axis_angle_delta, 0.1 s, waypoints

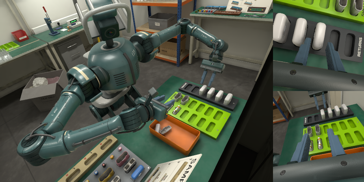R 393 -46 189, 2 94 -34, 100 -2 1, 36. L 418 293 63, 1 -61 -79, -100 0 -1, 33. Base. Camera 667 -430 643, -59 50 -63, 73 67 -15

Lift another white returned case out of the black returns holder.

left position: 0.0 -0.5 -2.8
base: 0.0 -0.1 0.0
